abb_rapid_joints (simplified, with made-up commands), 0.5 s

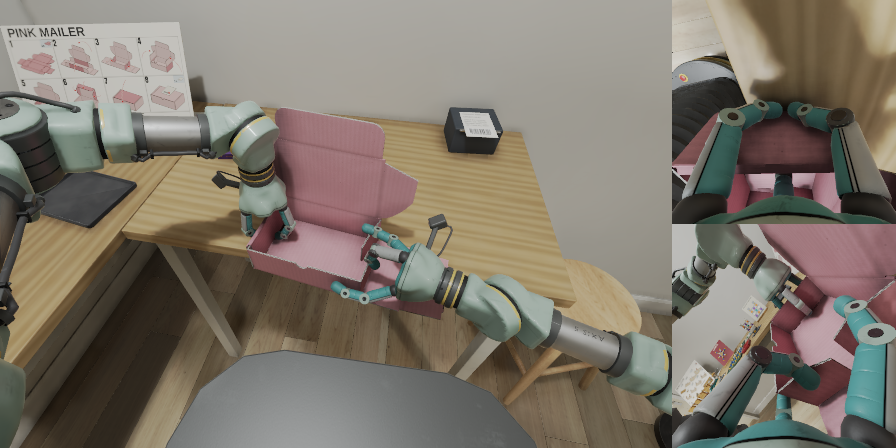R joints 43 43 -74 117 -132 1 -7, 446 30 891, 35 94 -3, 15 -9 -98, 95, tips 0 28 100, 63 30 148, -61 35 146. L joints 91 37 -105 94 -117 89 49, 523 207 815, 0 0 -100, 95 31 0, 12, tips 0 14 145, 11 -5 144, -14 -9 144. Torso joints 305. Base. Head 8 48. Camera 102 11 1338, 66 9 -75, 14 -99 0
T_ROB_R: MoveAbsJ [42.5,42.6,-74.0,116.7,-131.6,0.7,-7.0], v10, fine, tool0;
T_ROB_R: g_MoveTo 95.5;
T_ROB_R: Set_thumb [0.0,27.8,100.1];
T_ROB_R: Set_index [62.7,29.9,148.3];
T_ROB_R: Set_middle [-60.7,34.6,146.5];
T_ROB_L: MoveAbsJ [90.5,37.4,-105.3,94.3,-117.2,89.3,48.7], v10, fine, tool0;
T_ROB_L: g_MoveTo 12.3;
T_ROB_L: Set_thumb [0.0,13.8,145.0];
T_ROB_L: Set_index [10.9,-4.9,143.9];
T_ROB_L: Set_middle [-14.3,-8.8,144.0];
Set_torso [305.4];
Set_base [0.0,0.0,0.0];
Set_head [8.0,48.1];

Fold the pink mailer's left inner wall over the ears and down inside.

T_ROB_R: MoveAbsJ [42.5,42.7,-74.8,116.3,-130.7,0.3,-6.1], v20, fine, tool0;
T_ROB_R: g_MoveTo 100.1;
T_ROB_R: Set_thumb [0.0,26.8,97.5];
T_ROB_R: Set_index [66.5,46.8,143.5];
T_ROB_R: Set_middle [-57.3,34.6,147.4];
T_ROB_L: MoveAbsJ [90.2,37.3,-105.4,94.3,-117.5,89.0,48.9], v10, fine, tool0;
T_ROB_L: g_MoveTo 33.5;
T_ROB_L: Set_thumb [0.0,23.6,146.5];
T_ROB_L: Set_index [19.6,-12.0,146.3];
T_ROB_L: Set_middle [-24.7,-14.0,148.4];
